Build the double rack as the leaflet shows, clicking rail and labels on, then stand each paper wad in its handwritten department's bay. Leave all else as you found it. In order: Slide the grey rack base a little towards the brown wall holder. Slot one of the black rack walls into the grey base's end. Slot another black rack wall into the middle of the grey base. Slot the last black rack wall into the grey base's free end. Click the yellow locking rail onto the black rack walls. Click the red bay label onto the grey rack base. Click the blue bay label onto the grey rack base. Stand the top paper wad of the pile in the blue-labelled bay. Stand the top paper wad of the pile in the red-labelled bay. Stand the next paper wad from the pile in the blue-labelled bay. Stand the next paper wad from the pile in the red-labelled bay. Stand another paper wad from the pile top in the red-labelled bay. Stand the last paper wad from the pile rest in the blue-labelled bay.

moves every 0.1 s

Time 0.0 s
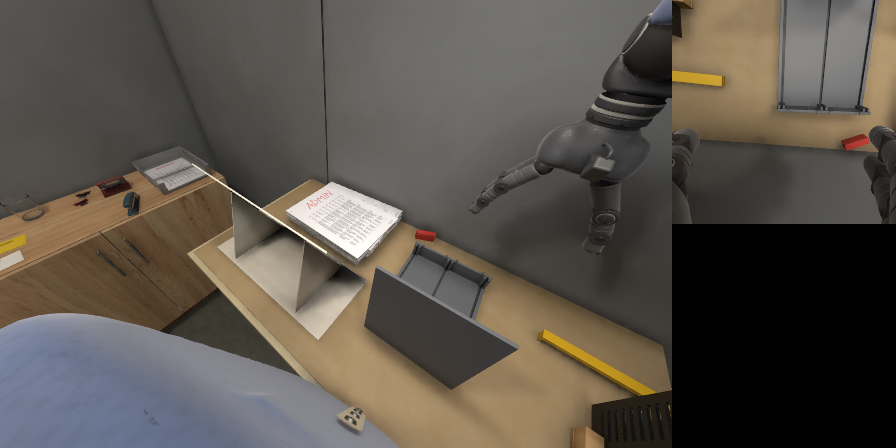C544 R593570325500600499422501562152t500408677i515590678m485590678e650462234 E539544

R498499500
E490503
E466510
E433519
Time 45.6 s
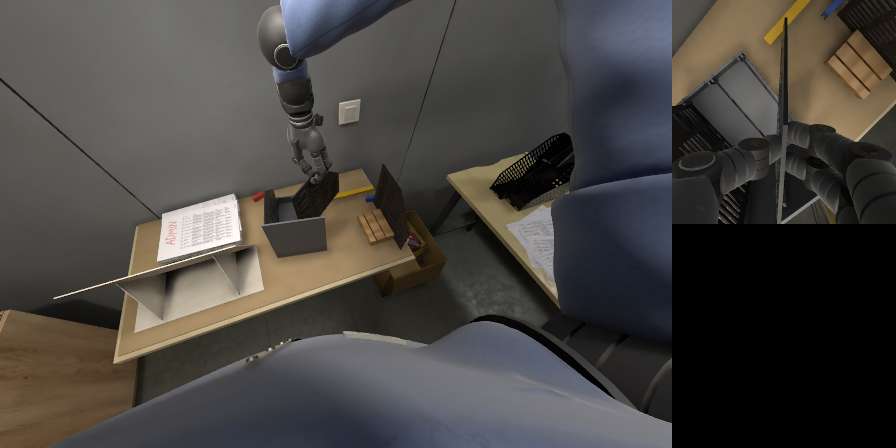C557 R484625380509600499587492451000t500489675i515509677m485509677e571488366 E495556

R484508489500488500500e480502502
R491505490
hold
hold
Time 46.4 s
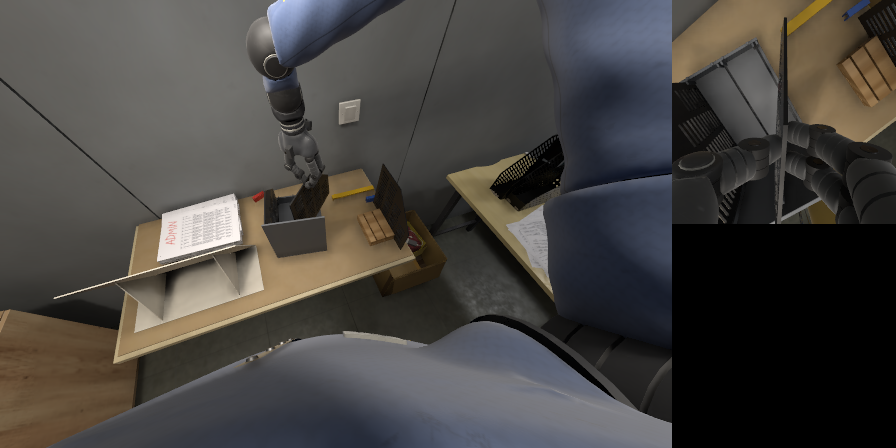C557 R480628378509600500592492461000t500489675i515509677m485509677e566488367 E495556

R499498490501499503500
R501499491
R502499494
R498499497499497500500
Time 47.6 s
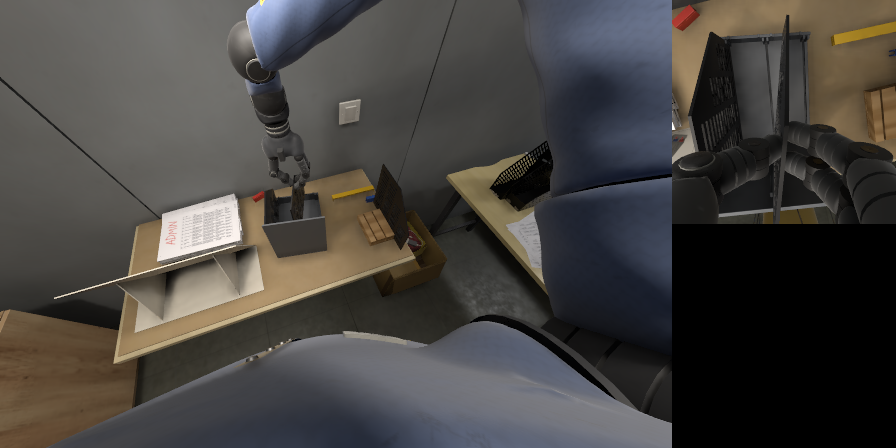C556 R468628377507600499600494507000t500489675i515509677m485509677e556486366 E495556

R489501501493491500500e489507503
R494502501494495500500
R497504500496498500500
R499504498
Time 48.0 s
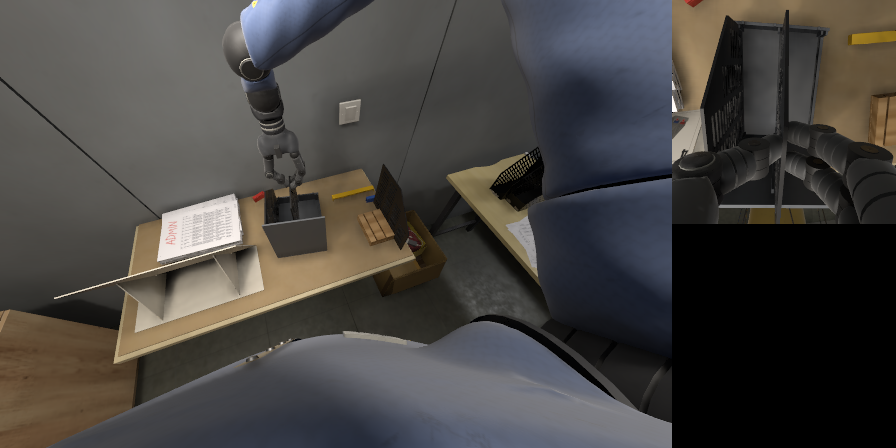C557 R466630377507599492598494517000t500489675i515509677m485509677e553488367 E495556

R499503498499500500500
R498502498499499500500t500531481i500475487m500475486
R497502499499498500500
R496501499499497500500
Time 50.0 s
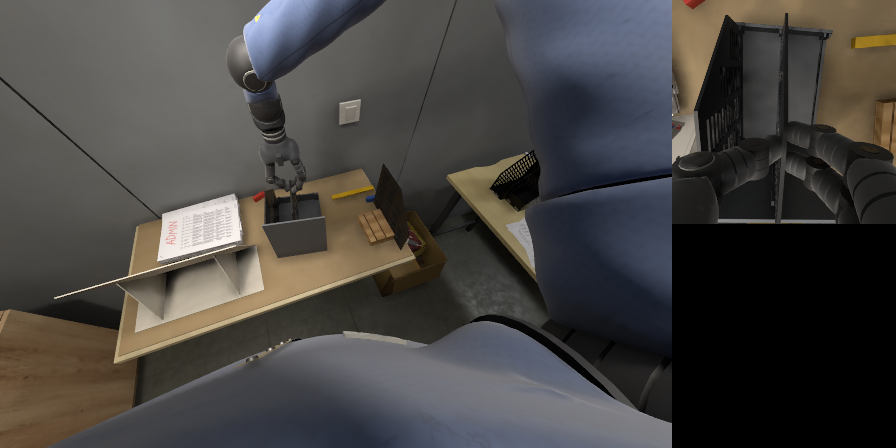C556 R466634377506600496598494517000t500489675i515509677m485509677e552490368 E495556

R500515497503500500500
R500517497
R500515497502500500500
R500512498
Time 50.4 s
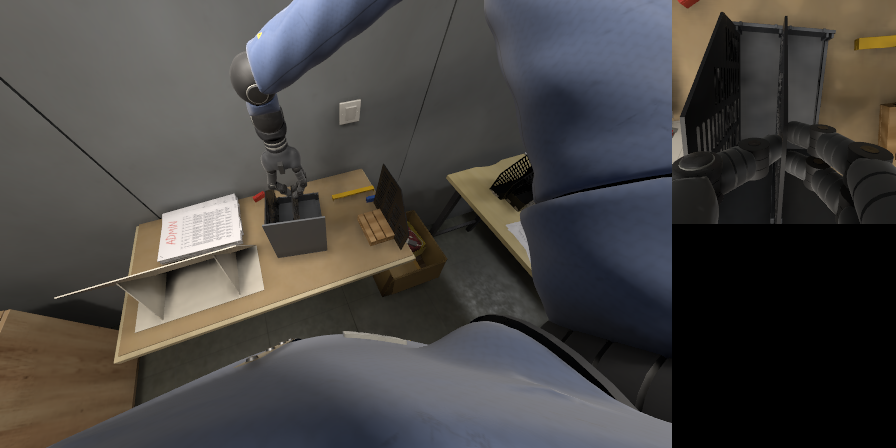C556 R466641376506600500598494517000t500489675i515509677m485509677e551494369 E495556

R500509498t500524487i500481491m500480490
Rt500508496i500493497m500493497
Rt500499500i500501500m500501500
Rt500498500i500502500m500502500
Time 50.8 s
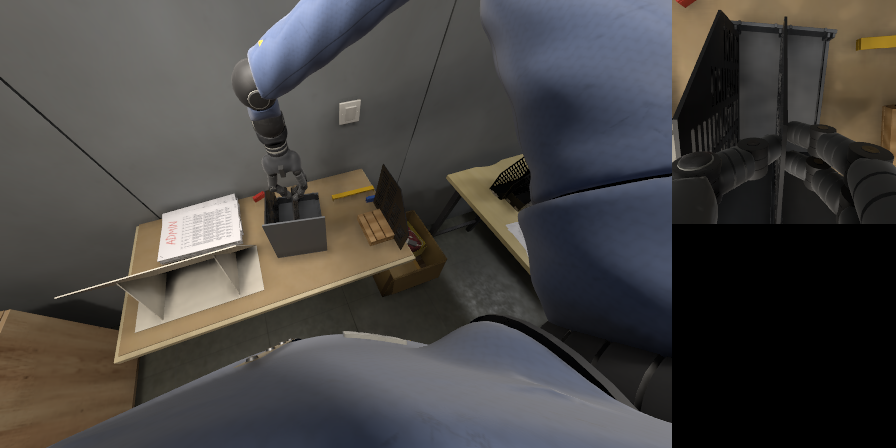C556 R465643376506600500598494517000t500488675i515510677m485509677e550496370 E495556

Rt500497500i500503500m500503500
R499501499t500497500i500504500m500504500
Rt500495500i500506500m500506500
Rt500495501i500505501m500506501
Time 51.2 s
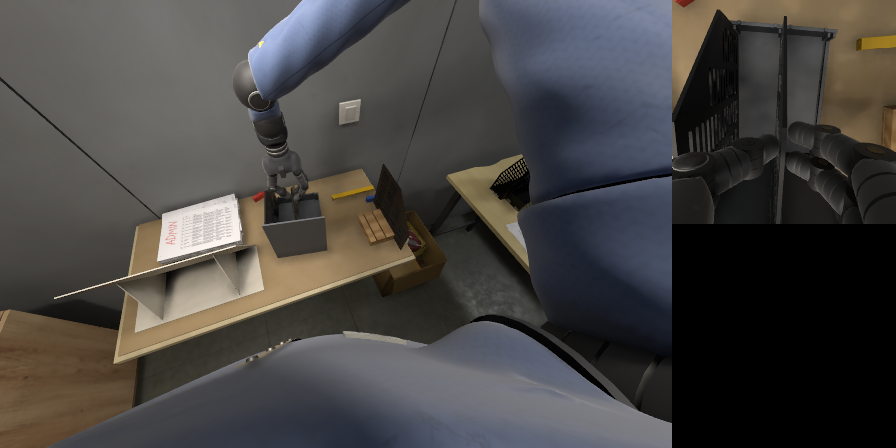C557 R466643376506600500598494517008t500484676i515514677m485514677e550496370 E495556

Rt500497501i500504501
hold
R498499498
hold
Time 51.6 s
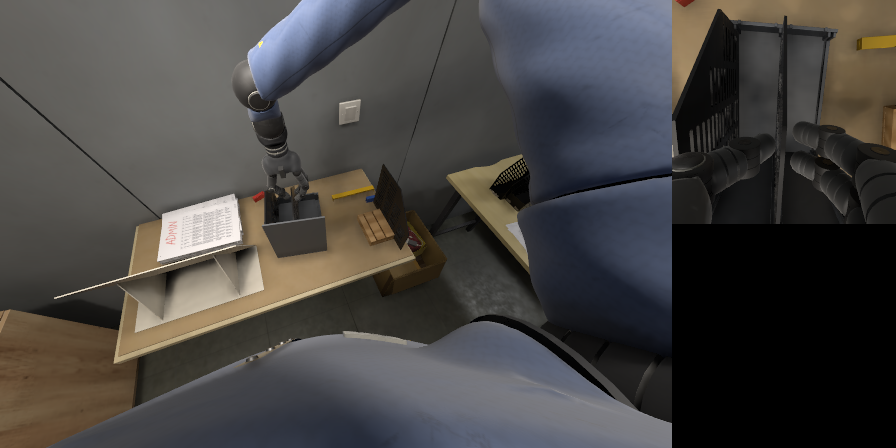C556 R465643376506600500598494517014t500481677i515517678m485518678e550496370 E495556

hold
hold
R499486498
R500474499500501500500
R506474499500507500500e513485494
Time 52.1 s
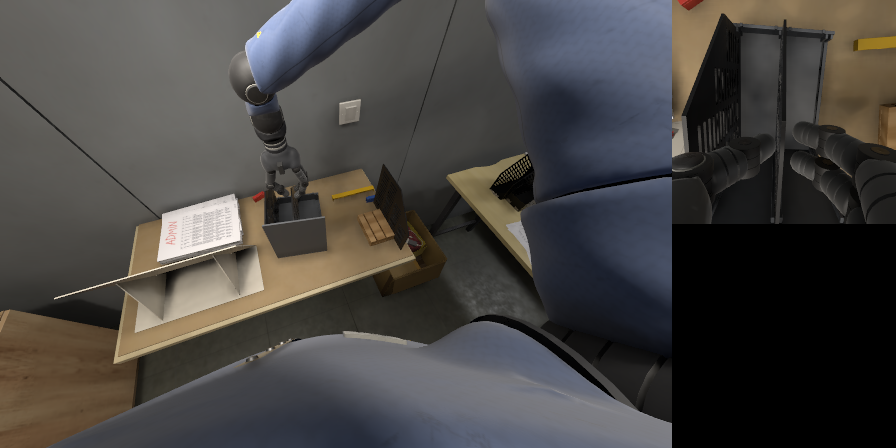C557 R466638376506600500598494517015t500481677i515517678m485518678e552493368 E495556

R513480499501514500500
R522489501501521500500
R528496503501527501500
R530499502501529501500
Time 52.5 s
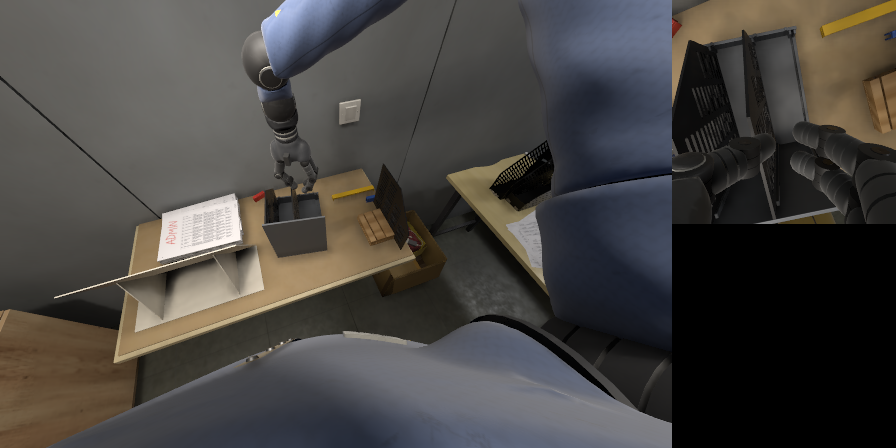C556 R475632377505600500599495486015t500481677i515517678m485518678e564491368 E495556

R530498502501529500500e533506501
R530498501501530500500e532505499
R529498500501530500500
R529499501501529500500
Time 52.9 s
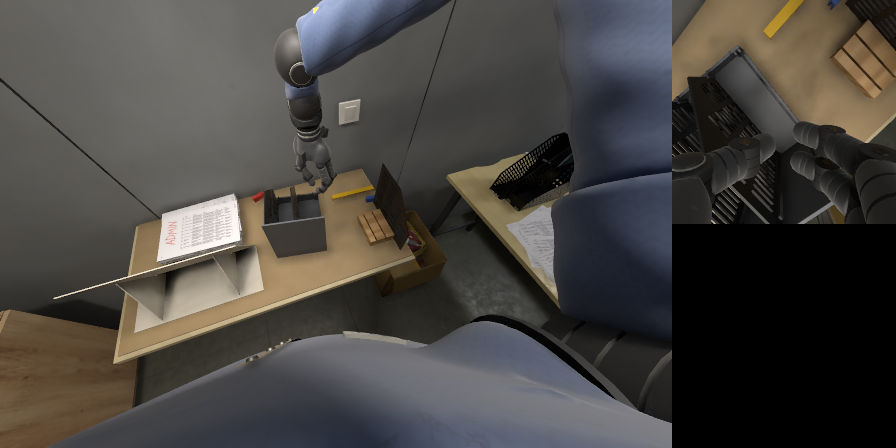C557 R489632378504600500582497443015t500481677i515517678m485518678e579493368 E495556

R530499502501529500500
R531499502501530500500e534508496
R530498502501530500500e533506494
R530498501500530500500e533507493
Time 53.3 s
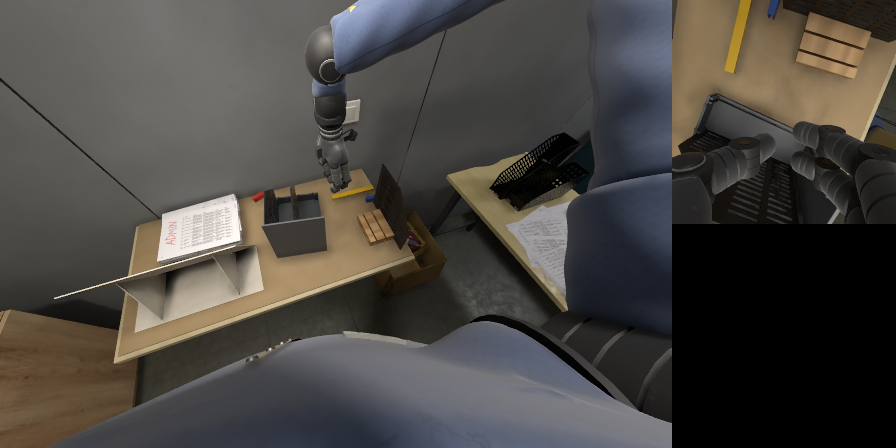C556 R502632379503600500548499412015t500481677i515517678m485518678e594496365 E495556

R530498501500530500500e534508492
R530498502501529500500e532509492
R530498502501529500500e532508491
R530498501500530500500e533507489
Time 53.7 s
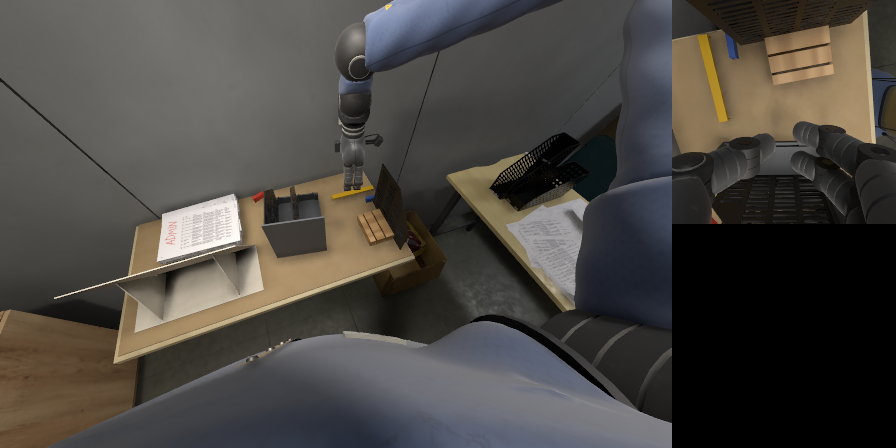C556 R516632381502600500504500400015t500481677i515517678m485518678e610499361 E495556

R530498501500529500500
R530498502500529500500
R530498502500530500500
R530499501501530500500e530508486
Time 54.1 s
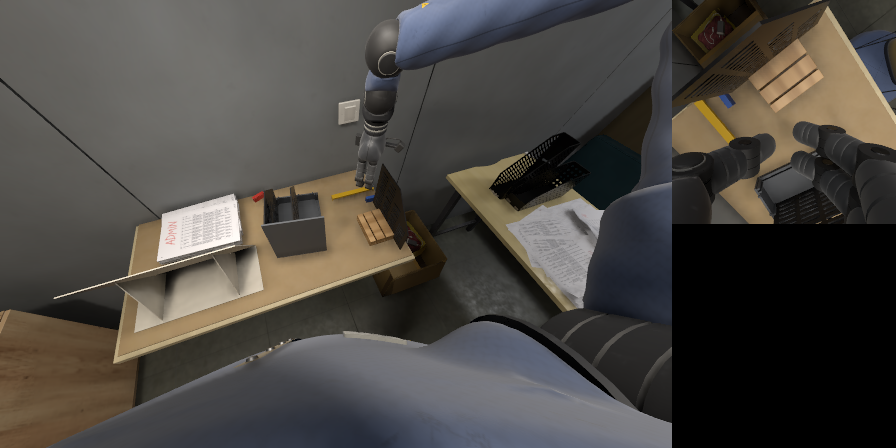C556 R530631382501600499458500409015t500481677i515517678m485518678e624503356 E495556

R530498501501529500500e530506484
R529498501500529500500e529508484
R530498501500529500500e528510484
R530498502500529500500e528510483
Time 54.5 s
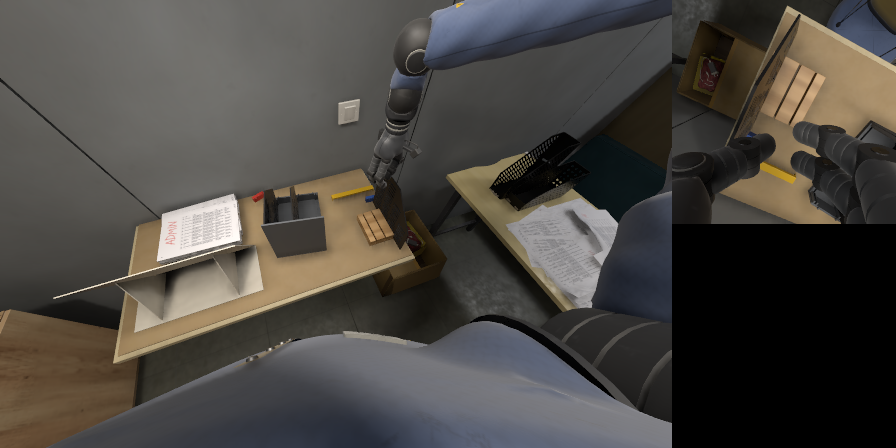C556 R544631383500600500423500437015t500481677i515517678m485518678e637505348 E495556

R528498502500527500500e525509484
R521499501500521500500
R512498500500513500500
R504498499500506499500
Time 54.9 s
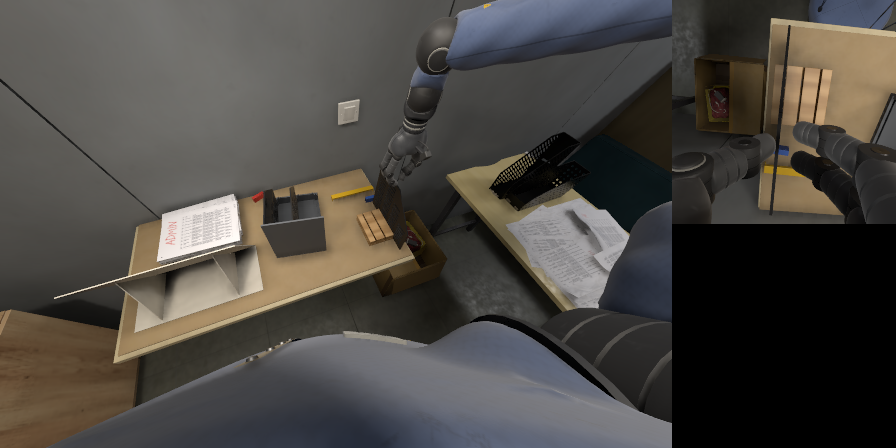C556 R553631384499600500406499465015t500481677i515517678m485518678e645508343 E495556

hold
hold
hold
R501507498
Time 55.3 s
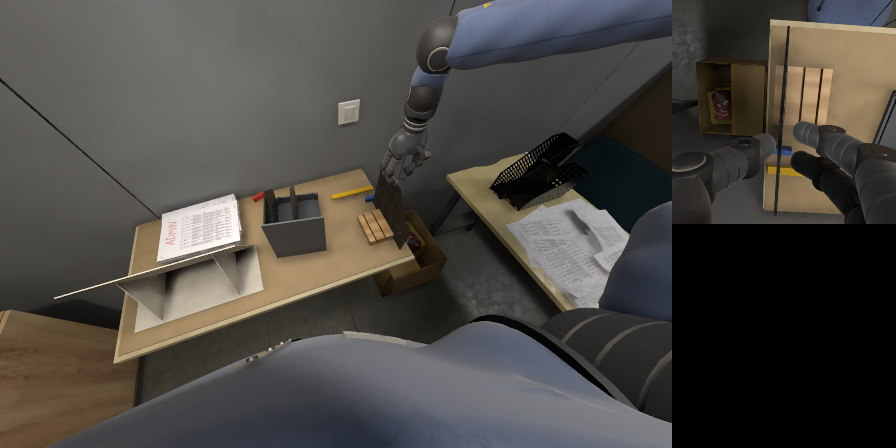C556 R554631384500600500406500466015t500481677i515517678m485518678e646508343 E495556

R502515498
R501517499
R500515500t500504500i500496500m500496500
R499512499501500500500t500505500i500495500m500495500e502507501
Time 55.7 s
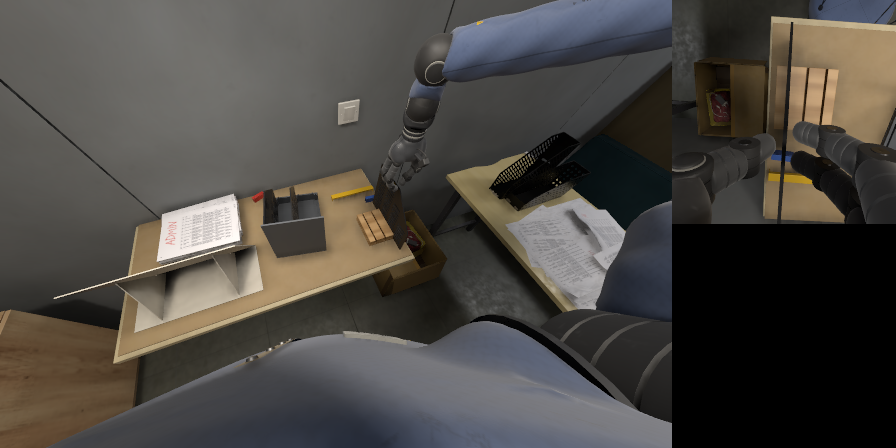C556 R555639384500600499406500466014t500481677i515517678m485517678e645513344 E495556

R498508498t500505500m500495500e501506501
R498503498t500505500i500495500m500495500e502504500
R499500498t500505500i500495500m500495500e502502499
Rt500505500i500495500m500495500
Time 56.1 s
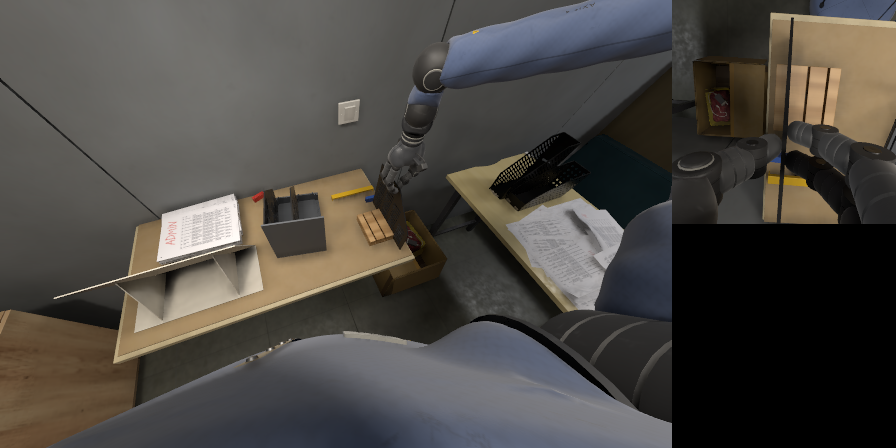C556 R555641384500600500406500466002t500487677i515512678m485512678e645513345 E495556

Rt500506497i500496498m500495498
Rt500518490i500486493m500486493
Rt500530481i500477487m500476487
R499496499500500501500t500533479i500474486m500474485
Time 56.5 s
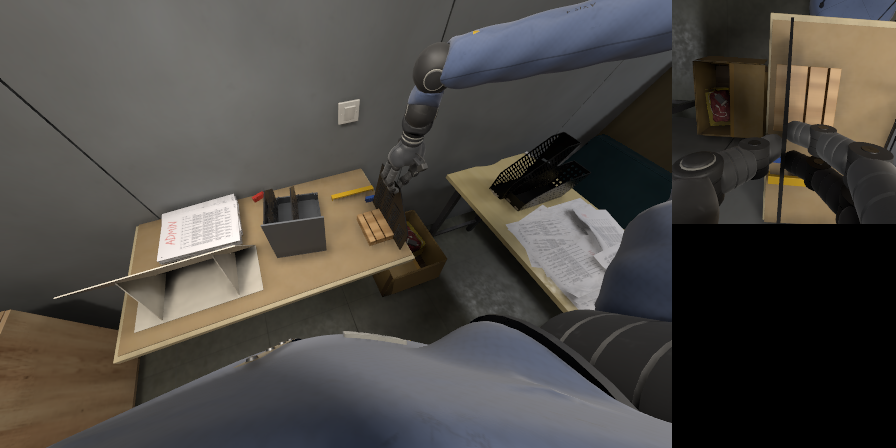C556 R555641384500600500406500466000t500489676i515510677m485510678e645513345 E495556

R499485499499501504500m500474486
R499472498498501506500
R497465498498498505500t500531481
R492465498499494503500e503486492
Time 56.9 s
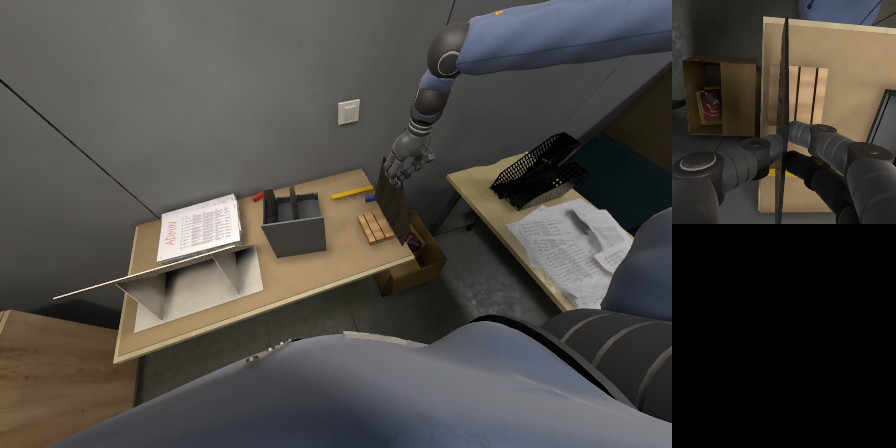C556 R554631384493600498406493466000t500490675i515510677m485509678e651511339 E495556

R485477499500486500500e490485503
R479490500501477498500e480489513
R476497501501472498500e478492516
R476498501501471499500e478492515
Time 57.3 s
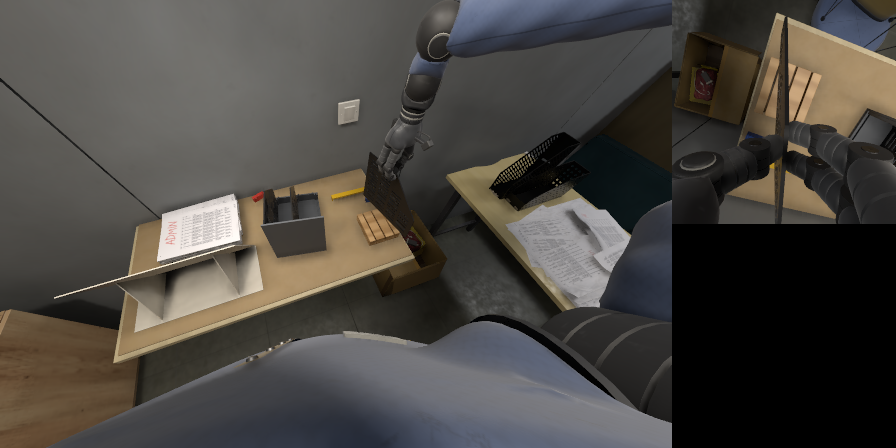C556 R546626384495600497421494438000t500490675i515510677m485509678e643505344 E495556

R477498499501470499500e478493514
R478497499502469499500e476494514
R477497499502469499500e476491513
R476497499502470499500
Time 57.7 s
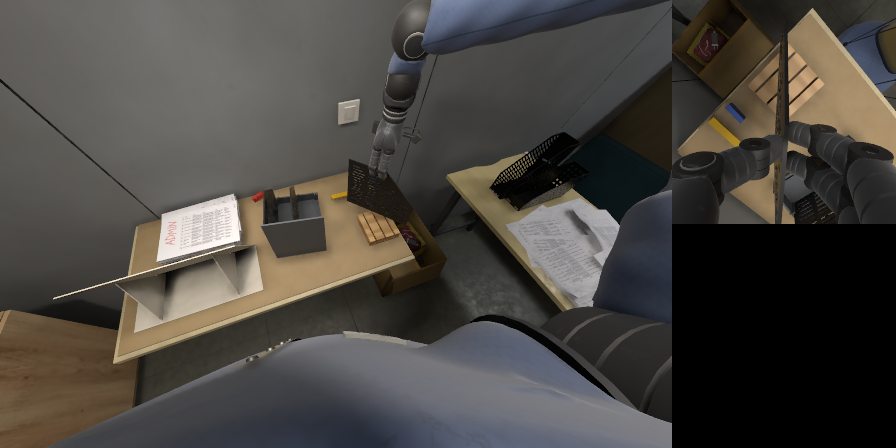C556 R537625384498600497458496409000t500490675i515510677m485509678e632500350 E495556

R476498500501470498500
R476498500501470498500
R476498500500470499500e474492511
R477497499500470499500
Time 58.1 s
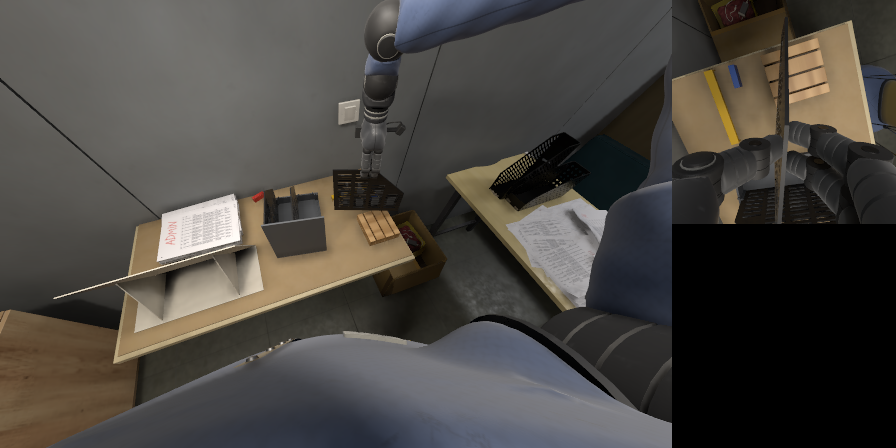C557 R527625385502600497504497400000t500490675i515510677m485509677e619496355 E495556

R477497499500470499500
R476497500500470499500
R476497500499470498500e470491509
R476497500499470498500e469490508
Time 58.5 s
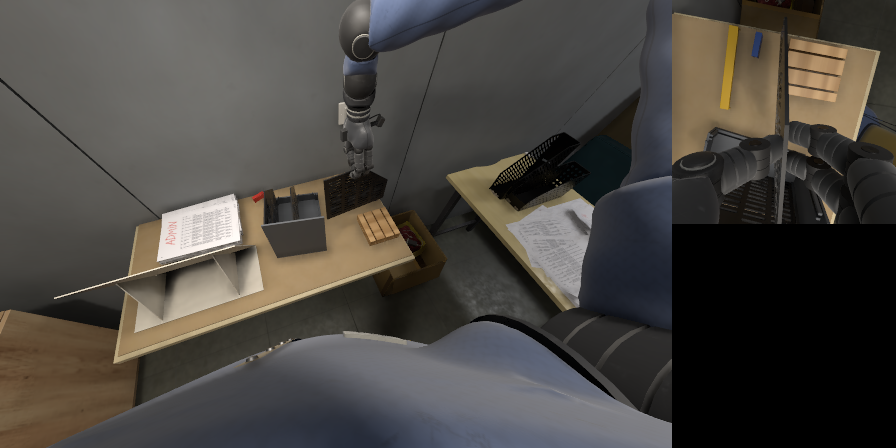C556 R517625386505600498548495412000t500490675i515510677m485509678e606492360 E495556

R475497500499469498500e470492507
R476498499499470499500e471493506
R477499497500471499500
R478501494500473499500
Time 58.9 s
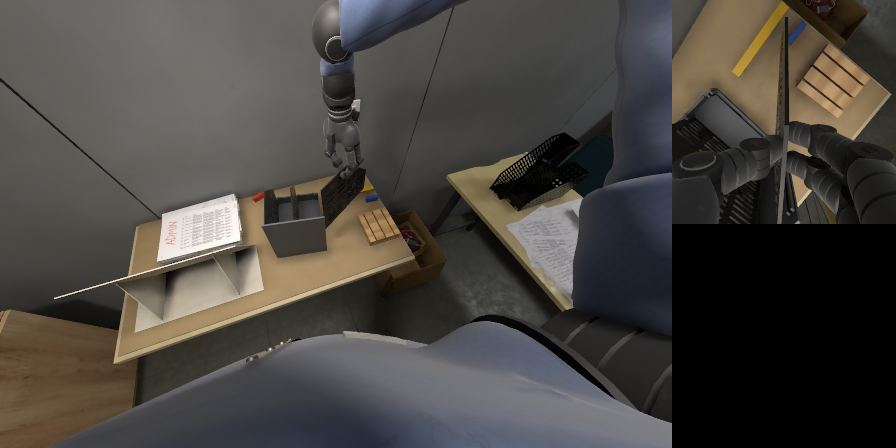C557 R507625386508600499582493444000t500490675i515510677m485509678e593488362 E495556

R481506488500481499500
R484508485500489500500
R491505489500495500500
R497501495
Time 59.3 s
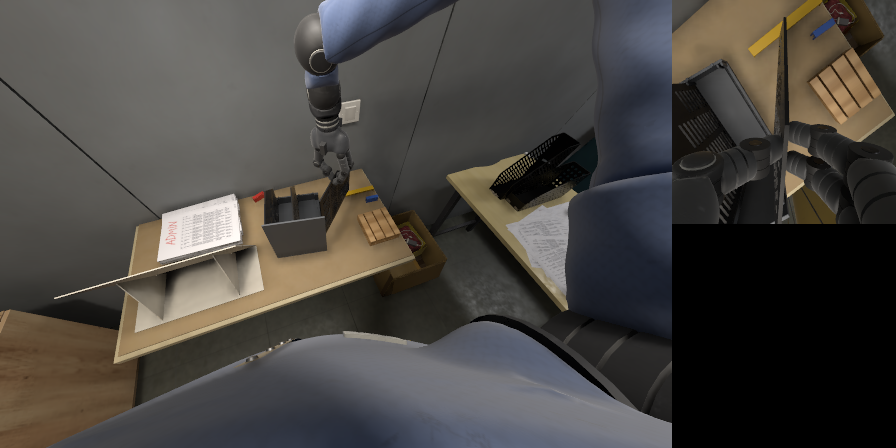C556 R501628381509600500592492462000t500490675i515510677m485509677e586488364 E495556

hold
hold
hold
hold
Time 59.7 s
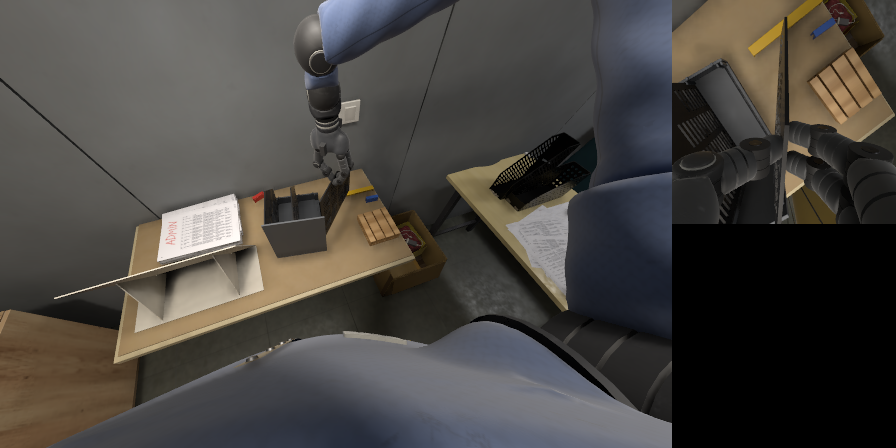C556 R501628381509600500592492461000t500490675i515510677m485509678e586488364 E495556

R498498494500499500500
R498499489499499501500
R499499490
R500498493500499500500
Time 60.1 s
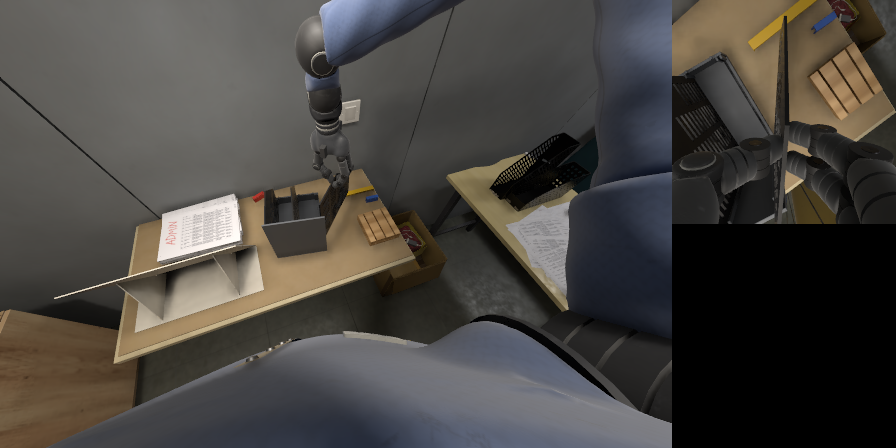C556 R501628379508600500592492462000t500490675i515510677m485509678e587489364 E495556

R498498496500496500500
R494499498500493500500
R490499500500490500500
R486499501499485500500e486497501
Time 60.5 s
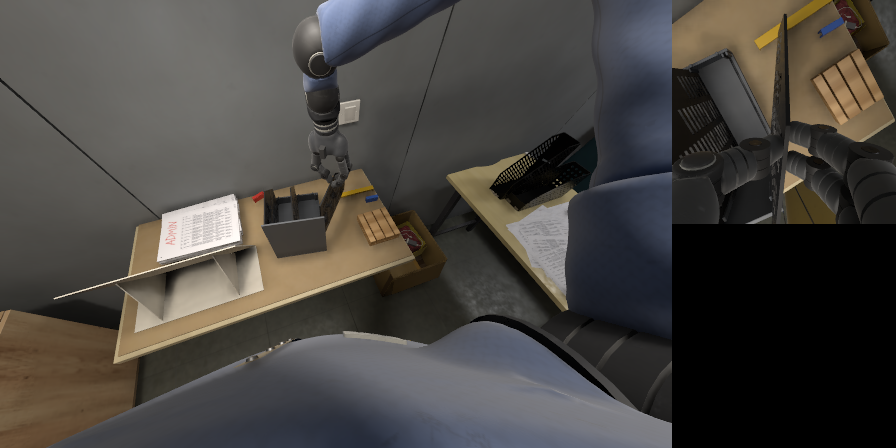C557 R499628379508600501595493471000t500490675i515510677m485509678e585488364 E495556

R482499500499481500500
R478499500499479500500
R477500499497479500500
R479502498495481500500
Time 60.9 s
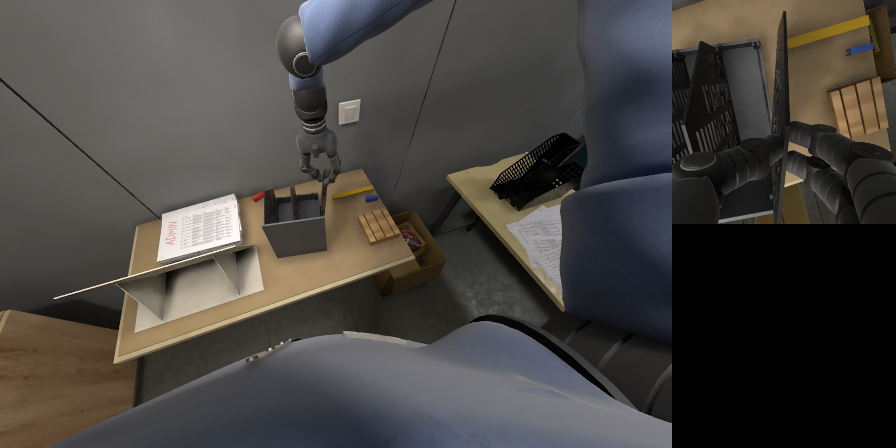C557 R491628380508600502600492500000t500490675i515510677m485510678e576486364 E495556

R484503498493485500500t500530482i500473486m500473485
R488503498492490499500
R493503498493494499500
R497504497
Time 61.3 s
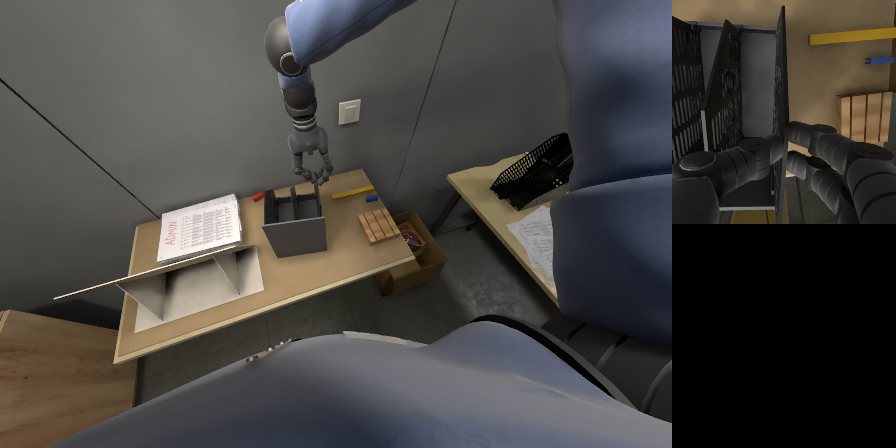C557 R487629381509599494598492517000t500490675i515509677m485510678e571487366 E495556

R499504496
R500504495498500500500
R498503495498499499500
R497502495498497499500
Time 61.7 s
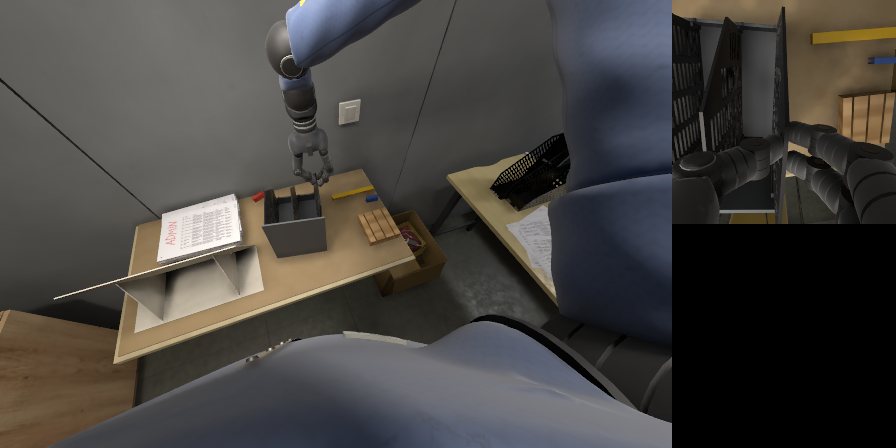C557 R486631381509599493598492518000t500490675i515509677m485510678e570489366 E495556

R496501495
R497501495499498500500
R499503495499499500500
R502505495500501500500
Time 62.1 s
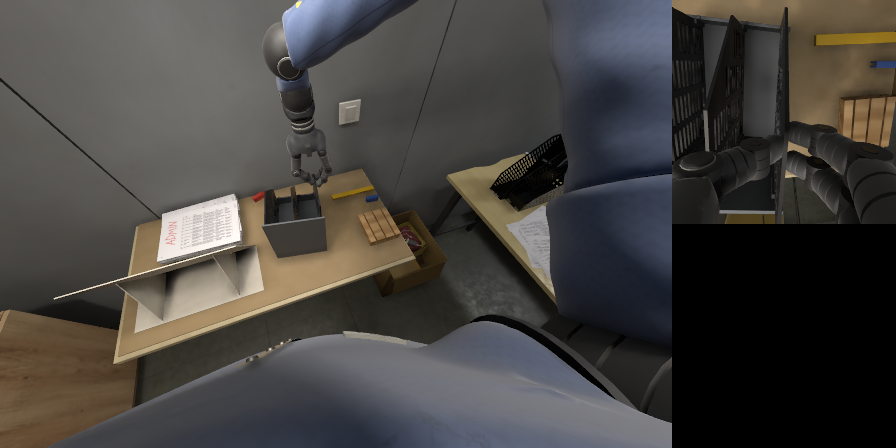C557 R485631381509599494598492520000t500490675i515510677m485510678e569489366 E495556

R503507494502502500500
R502508494503502501500
hold
hold
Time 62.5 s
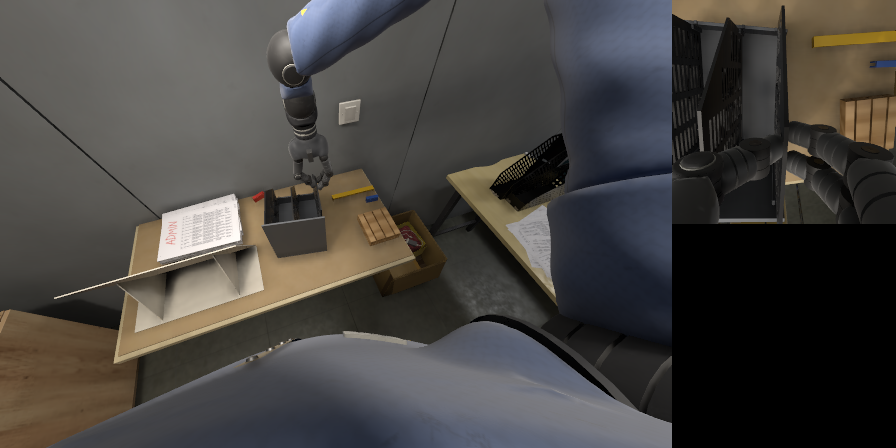C556 R486633380508600498598493517000t500490675i515509677m485510678e571490367 E495556

hold
R499495498500500500500
R500487499502500500500e501490495
R502485503502502500500
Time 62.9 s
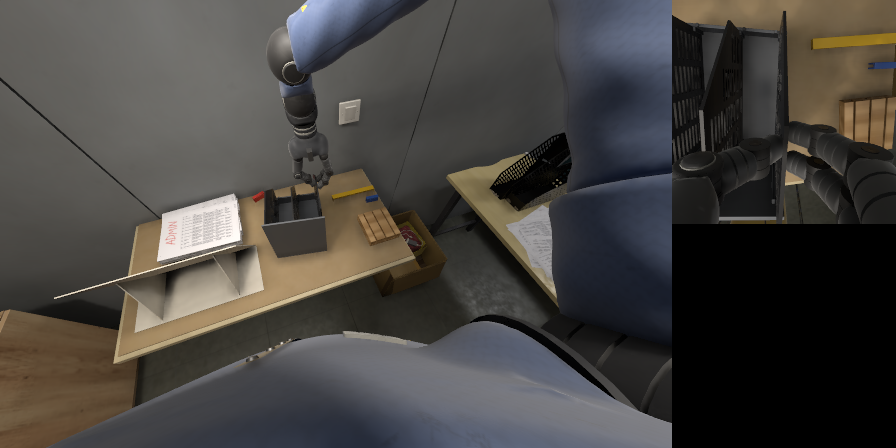C557 R486631380508600500598492517000t500490675i515510677m485510678e571487366 E495556

R504487506502506500500
R510492505502513500500
R518497502501521500500
R524499498501526500500
